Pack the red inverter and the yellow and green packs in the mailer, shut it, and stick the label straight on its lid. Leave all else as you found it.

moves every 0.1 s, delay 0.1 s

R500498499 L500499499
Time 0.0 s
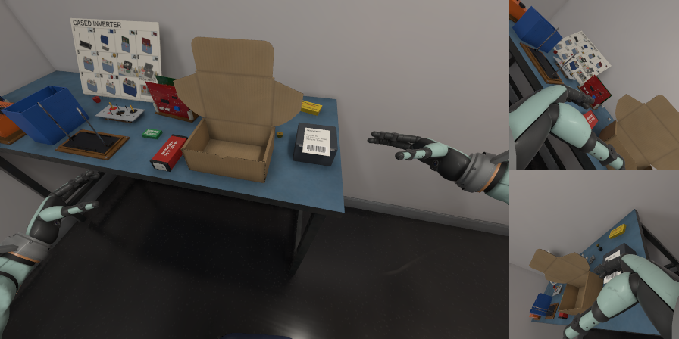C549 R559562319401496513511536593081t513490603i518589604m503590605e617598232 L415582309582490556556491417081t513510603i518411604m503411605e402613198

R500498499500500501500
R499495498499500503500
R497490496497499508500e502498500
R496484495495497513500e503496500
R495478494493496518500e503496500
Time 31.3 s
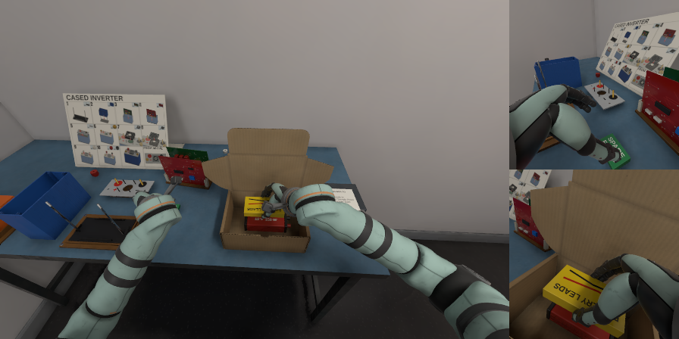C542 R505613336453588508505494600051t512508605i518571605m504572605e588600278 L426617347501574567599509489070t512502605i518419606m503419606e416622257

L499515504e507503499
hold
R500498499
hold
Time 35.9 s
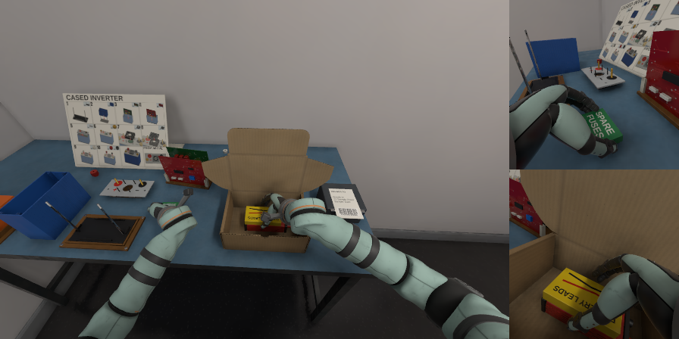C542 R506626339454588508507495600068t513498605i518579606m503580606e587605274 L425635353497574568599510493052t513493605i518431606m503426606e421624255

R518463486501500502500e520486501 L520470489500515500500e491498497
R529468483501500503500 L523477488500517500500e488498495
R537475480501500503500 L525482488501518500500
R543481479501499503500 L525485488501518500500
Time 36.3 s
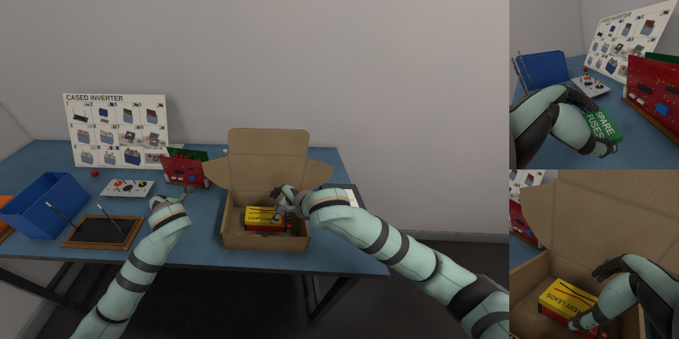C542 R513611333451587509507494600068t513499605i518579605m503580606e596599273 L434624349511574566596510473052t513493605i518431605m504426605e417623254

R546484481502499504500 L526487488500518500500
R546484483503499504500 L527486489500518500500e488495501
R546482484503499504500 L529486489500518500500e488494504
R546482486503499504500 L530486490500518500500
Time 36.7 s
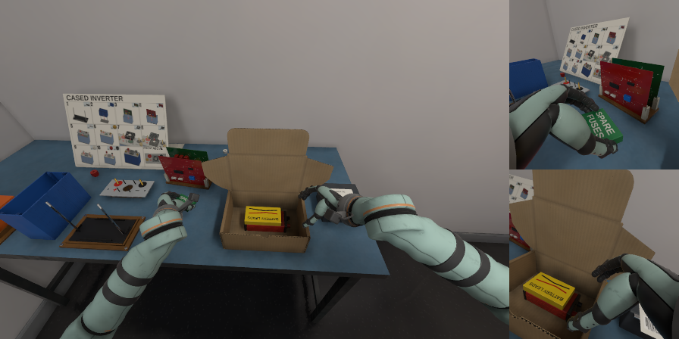C542 R532603326446584512507490599068t513499605i518579605m503580606e614593258 L446618344528574562585511448052t513493605i518431605m504426605e412622252

R546482487503499505500 L532486491500519500500
R547482486504499505500 L534486491500519500500e497494512
R543484485504499505500e520469451 L535487491500518500500e499494515
R537487487503500505500e513474458 L535487492499518500500e501494516
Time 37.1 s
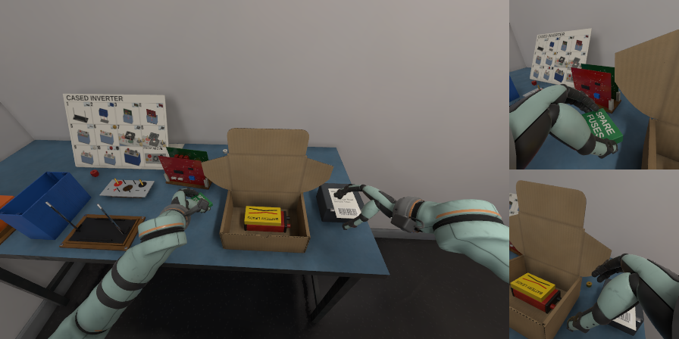C542 R553596320440579515506486599068t513499605i518579605m503580606e629579237 L461612340544574551567511427052t513493605i518431605m504426605e409620256

R526490491502500503500e507481472 L535489494499518500500e502493517
R512495496 L535491495500518499500e501492518
L534493496500518499500t499486499m500508499
L533495496499519500500
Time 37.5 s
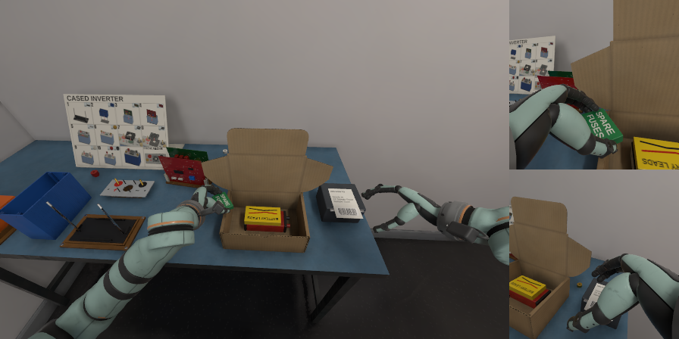C542 R564592316437575517506483598068t513499605i518579605m503580606e632571225 L477608337556574537545511411052t513493605i518431605m504426605e410617263

R499498499 L533496497499519500500
L534497497500518499500
L533499498500518499500
L532503500499518499500e504488518
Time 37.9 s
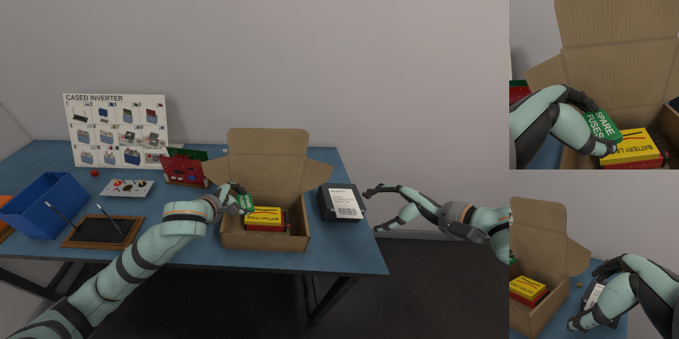C542 R564592316437576517506483598068t513499605i518579605m503580606e632571224 L493607334564575520518510402052t513493605i518431605m503426605e413614271

L527509502499515499500e504490515
L519514505500511499500i500500501m501511499
L511513505500506499500
L504505502
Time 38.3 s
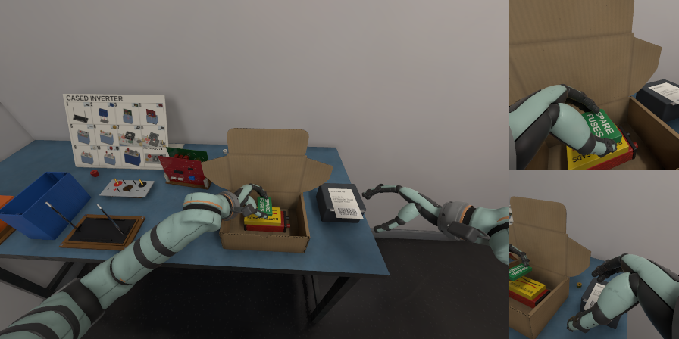C542 R564592316437576517506483598068t513499605i518579605m503580606e632571225 L505611335567575505496510401049t513492605i518435605m503424605e414610277

hold
hold
hold
L499499500
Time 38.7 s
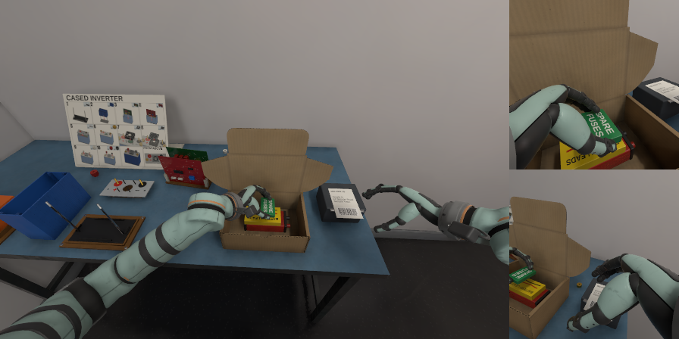C542 R564592316437576517506483598068t513499605i518579605m503580606e632571225 L507613335567574503494510401049t513492605i518434606m503424606e415610277

hold
R498498499 Lt499489499i499499499m501510499
hold
hold
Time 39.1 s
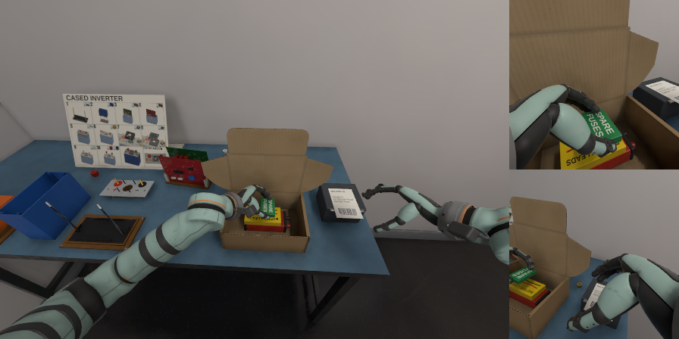C542 R564592316437576517506483598068t513499605i518579605m503580606e632571225 L507613336567574503495509401050t513492605i518434605m503424606e415610277

L499498499500501500500
hold
L499500500
L499507505
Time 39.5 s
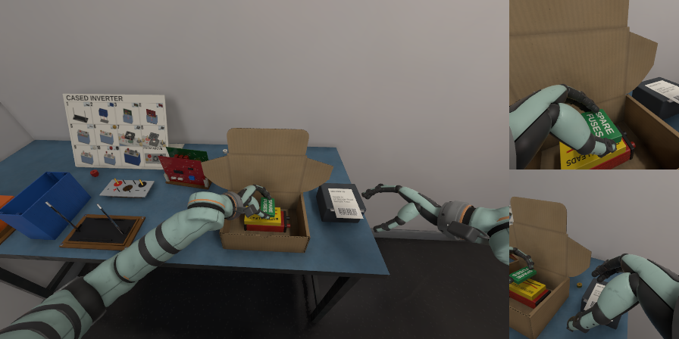C542 R564592316437576517506483598068t513499605i518579605m503580606e632571225 L507613336567574503494509401050t513492605i517434605m503424606e415610277

L499514509
R499499499 L499518509
L499518506
L499516502
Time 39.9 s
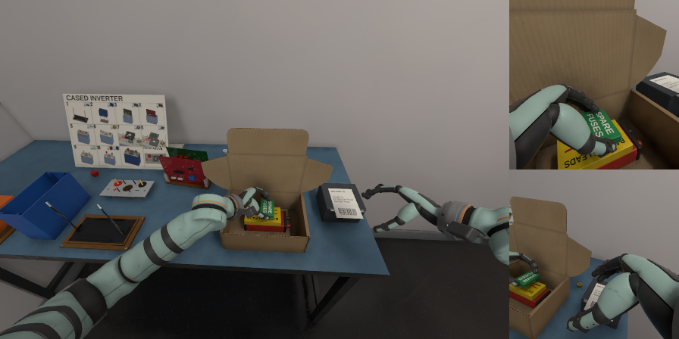C542 R564592316437576517506483598068t513499605i518579605m503580606e632571225 L507621340567574503493509401050t513492605i517434605m504424606e416611276

L499512499
L499506499
hold
hold
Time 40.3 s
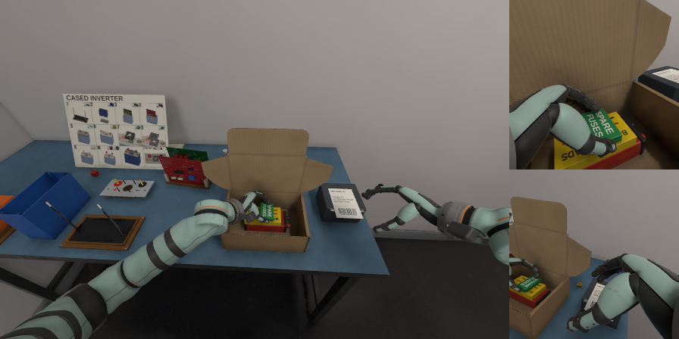C542 R564592316437576517506483598068t513499605i518579605m503580606e632571225 L507624340567574503494510401050t513491605i518433605m503424606e416612275

Lt500488499i500501501m500512499
Rt500502500i500498500m500498500 Lt500491499i500501500m500509499
Rt500507500i500496500m500495500 Lt500497500m500503500
R499498499t500509500i500496500 Lt500501500i500499500m501499500
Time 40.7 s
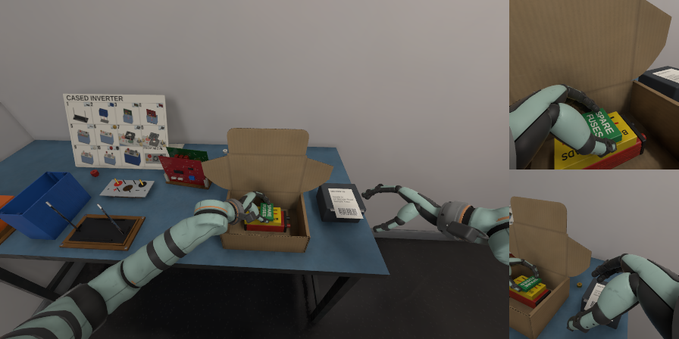C542 R564592316437576517506483598066t513500605i518578605m503579606e632571225 L507625340567574503494510401050t513492605i518434605m503424606e416612275

Rt500504500i500496500m500495500 Lt500501500i500498500m501498500
Rt500503500i500496500m500495500 Lt500502500i499497500m500498500
Rt500502500i500496500 Lt500502500i499496500m500498500
Ri500499500m500499500 L500499499t500506500i499491500m500494500
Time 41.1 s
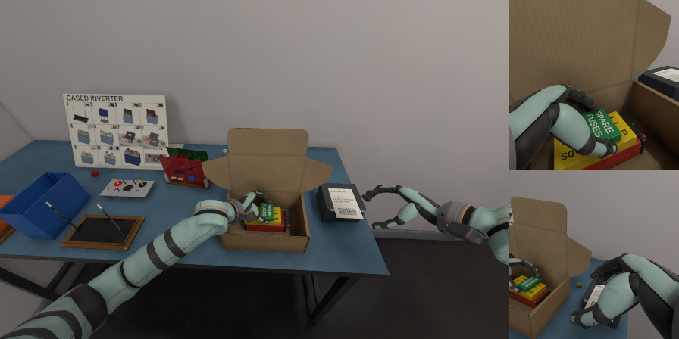C542 R564592316437576517506483598054t513506605i517573605m503573606e632571225 L507625340567574503494510401054t513494605i518432605m503421606e416612274

Rt500507500i500496500m500498500 Lt500509500i500485500m500490499
Rt500499500i501500500m500499500 Li500486500m500493500
Rt500504500i500496500m500497500 Li500494500m500498500
R498497500t500498500i500500499m500500499 L499496499m500503500
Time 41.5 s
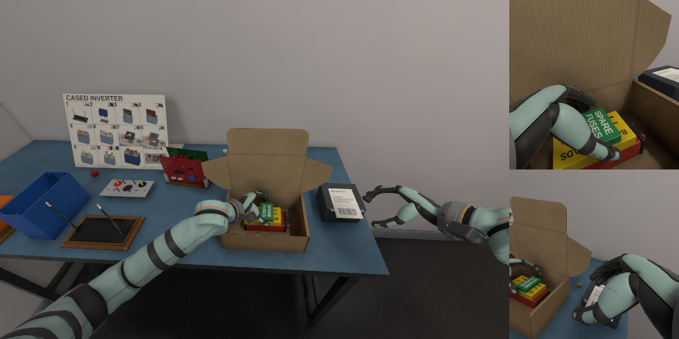C542 R564592316437576517506483598049t513509605i518571605m504571606e632571225 L507625340567574503494509401075t513502605i518416605m503413606e416612274

R493489508i499500500 L499487497501500499500i500502500m500505500
R487479516i500501500m500501500 L498476494503500499500i500501500
R482472523499500499500 L498469492507500497500
R479467527 L498468490511501495500
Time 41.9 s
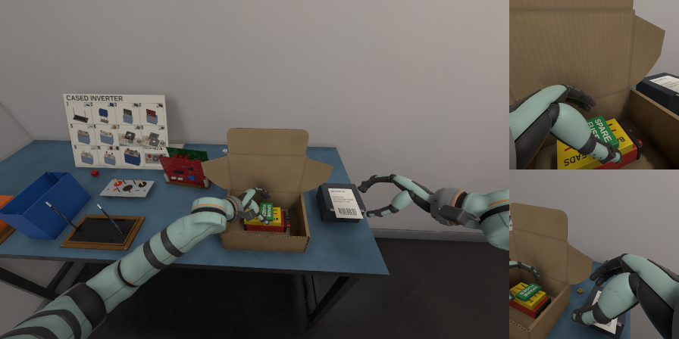C542 R560586321437576517506483598050t513508605i517571605m504571605e632569231 L507618338568573506494513401073t513503605i518418605m503417606e415612275

R477465528500500499500 L498474489515501494500
R476465528 L497481490517501494500e493507484
R475464527501501499500 L496483492518502494500
R474465527501502498500 L495482495518503494500
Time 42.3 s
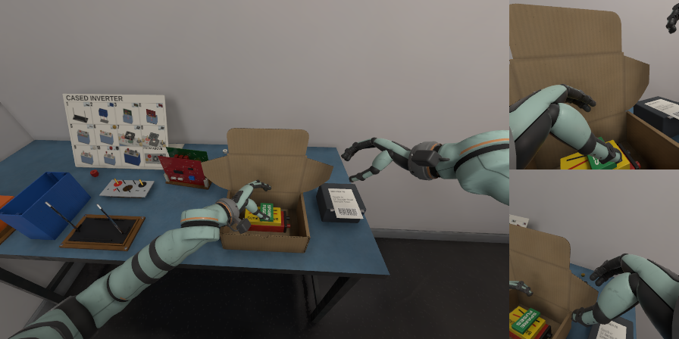C542 R551572334438577516506484599050t513508605i518571605m504571605e628566252 L506607335574564520494536407072t513503605i518418605m503418606e413614270

R471467527500502498500 L494481500518503495500
R469470527500502499500 L494482504518502495500
R466475528501502499500 L496484507518502495500
R463480528501501499500 L499487509517502495500
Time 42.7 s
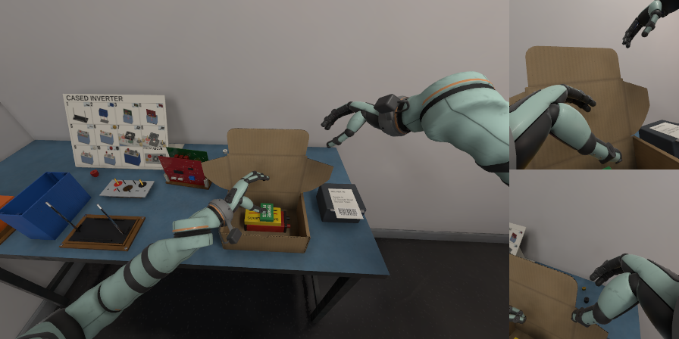C542 R538559347440578517508484598050t513508605i518571605m504571605e618560272 L504599336579551533495560420072t513503605i518418605m503418606e410616265

R460486528500500500500 L500491509514502496500
R459492527499500500500e458499534 L501493507511502497500
R459497526
R461500524500499501500 L500498500502500500500
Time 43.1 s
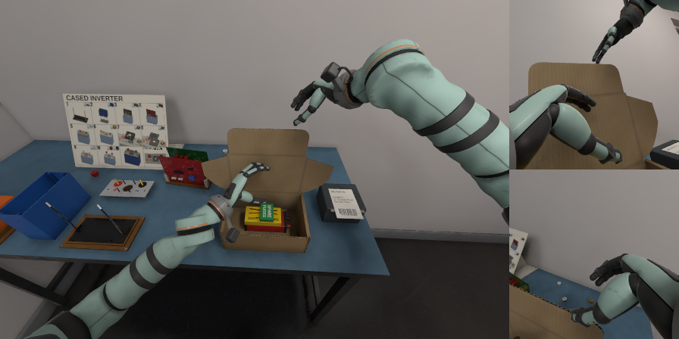C542 R521554359441579516508486599050t513508605i518571605m504571605e601557289 L505596340583541539496574433072t513503605i518418605m503418606e412617264

R468505519500499501500
R477508513
R488506506
hold
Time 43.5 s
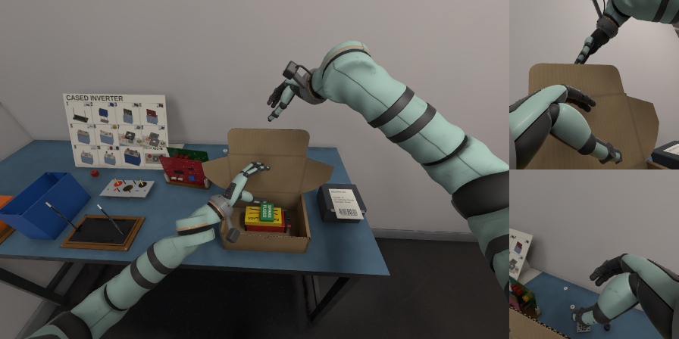C542 R509556367441579515507487599050t513508605i518571605m504571605e588557296 L505596340582540540496574433072t513503605i518418605m503418606e413617264

hold
hold
R500499499500499500500
hold
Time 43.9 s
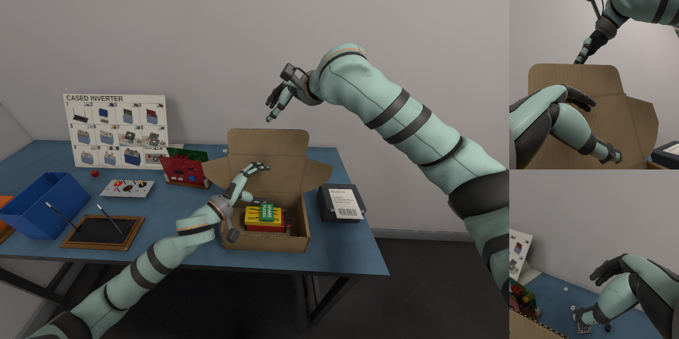C542 R509557368441579515507486599050t513508605i518571605m504571605e587558297 L505596340582540540496574433072t513503605i518418605m503418606e412617264

R500498499500500500500 L499498500
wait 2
R500499498
L500499499
hold
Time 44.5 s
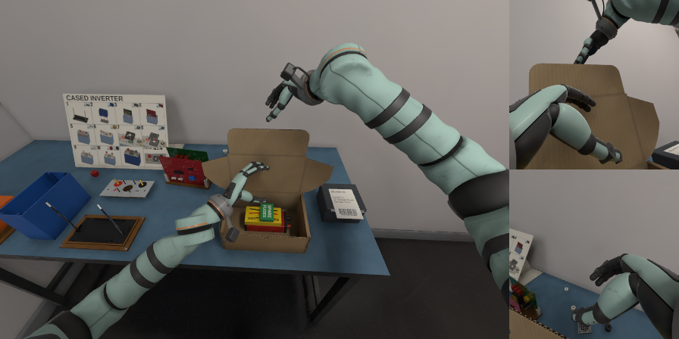C542 R509557367440579515506486599050t513508605i518571605m504571605e587558297 L505596340582540540496574433072t513503605i518418605m503418606e412617264

R500505499 Lt500495500i500506500m500505500
R500517498 L501498500500500499500t500490500i500511500m500510500
R500521492500499500500 Lt500494500i500504500m500503500
R499515484 L501498500t500496500i500502500m500501499
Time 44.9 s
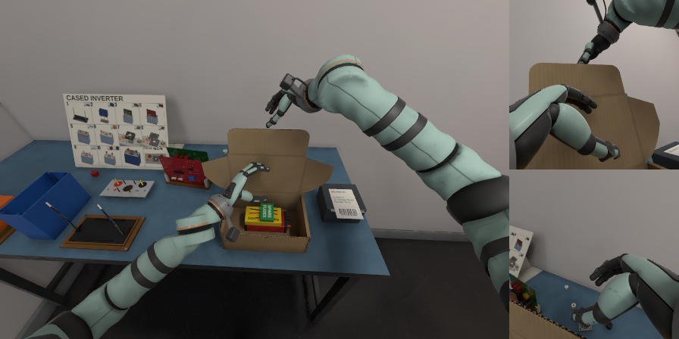C542 R509562367441579515506486599050t513508605i518571605m504571605e587561296 L505596341583540540496574433059t513497605i518426605m503424606e413617264

R498508478 L501498500t500500499i500502500m500502500
R499503475 Lt500497500i500504500m500505500
R499501473501500500500 Lt500497500m500505500
R499500473502500500500 Lt500496500m500501500
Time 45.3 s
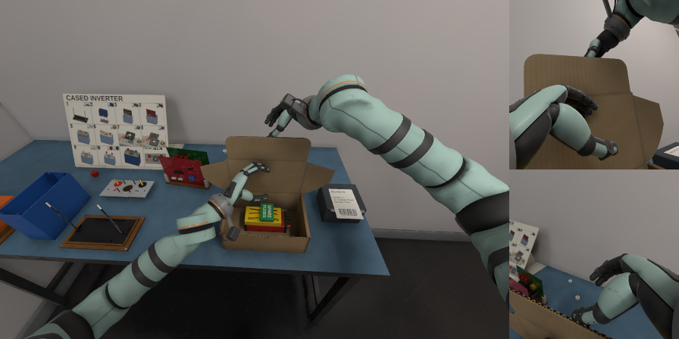C542 R508566358440579515506486599049t513509605i518571605m504571605e591564293 L505595341583540540496574433054t513494604i518428605m504427606e413617264

R498500477504500499500t500499499 L500500499t500491500i500505500m500501500
R498501482507500499500t500497499 Lt500486499i500509500m500502500
R499502485509499499500t500495499 Lt500501500i500499500m499499500
R499502486509499500500 L501501501i500497500
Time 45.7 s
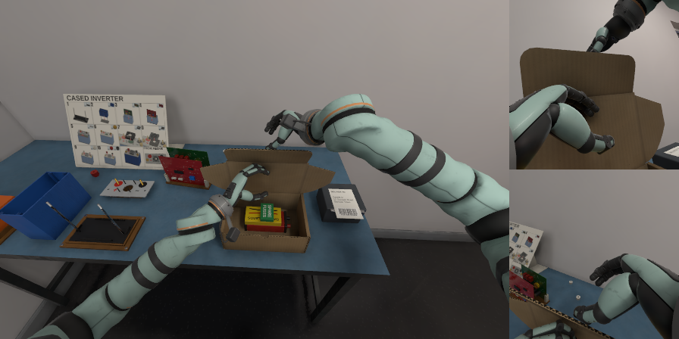C542 R507566349441578522506477597046t513512604i518571605m504571605e595567291 L505595341583539540496575434038t513484604i518434605m505432605e413618264

R499504486509499500500t500493500 L501502502m498496500
R499506485509499499500t500493500 L501502502m498496500
R499508486509498499500t500492500 L501503501m498495500
R499510488508497500500t499492500 L500505502m497495501
